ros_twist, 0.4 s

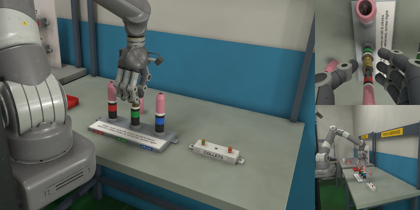R 490 112 146, 0 0 -100, -99 -14 0, 37, tips 0 -31 176, 30 29 178, 0 29 178, -30 29 178. Camera -243 -601 570, 70 58 -41, 65 -76 3

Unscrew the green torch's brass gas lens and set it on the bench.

twist: {linear: {x: 0.000, y: 0.000, z: 0.000}, angular: {x: 0.00, y: 0.00, z: 0.00}}
gripper: {position: 0.029}
thumb: {thumb_x: 0.000, thumb_y: 0.013, thumb_z: 0.000}
index: {index_x: 0.000, index_y: -0.012, index_z: 0.000}
middle: {middle_x: 0.000, middle_y: -0.009, middle_z: 0.000}
ring: {ring_x: 0.000, ring_y: -0.011, ring_z: 0.000}
